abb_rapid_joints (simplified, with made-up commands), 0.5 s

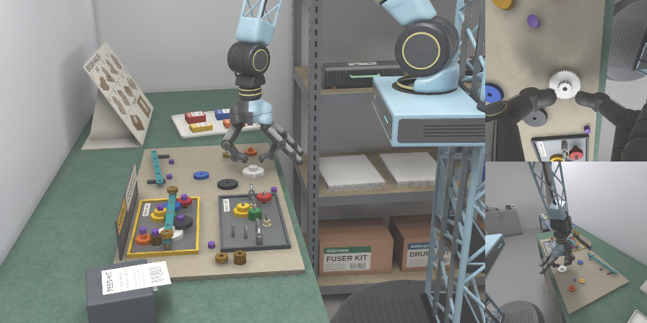R joints 25 34 34 135 -47 24 -131, 503 41 49, -2 1 -100, -100 0 2, 27, tips 0 -26 158, 30 125 157, 0 24 160, -30 122 159. Torso joints 522. Base. Camera 407 1512 639, 8 -92 -37, -100 -7 -3
MoveAbsJ [25.0,34.0,34.0,134.9,-47.2,24.3,-130.8], v10, fine, tool0;
g_MoveTo 26.5;
Set_thumb [0.0,-26.3,158.3];
Set_index [30.3,124.7,156.8];
Set_middle [0.0,23.5,159.8];
Set_ring [-30.3,122.3,159.2];
Set_torso [521.7];
Set_base [0.0,0.0,0.0];

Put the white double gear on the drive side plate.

MoveAbsJ [22.7,35.4,31.4,134.7,-49.5,22.5,-128.6], v40, fine, tool0;
g_MoveTo 26.6;
Set_thumb [0.0,-26.9,158.3];
Set_index [30.3,125.6,156.7];
Set_middle [0.0,23.7,159.7];
Set_ring [-30.3,124.3,157.2];
Set_base [0.1,0.0,0.0];
